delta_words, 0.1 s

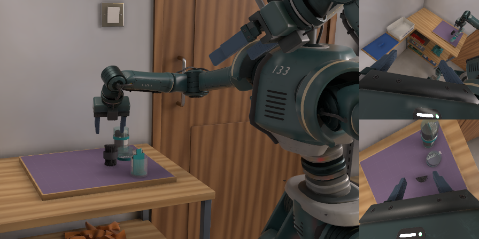R -214 465 1728, -11 88 47, 97 0 24, 68. L 98 110 903, -66 59 46, 59 2 81, 110. Base. Camera 608, 1 24 97, 100 -3 0

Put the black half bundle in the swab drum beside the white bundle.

R right 1 down 5 near 1 B500500500
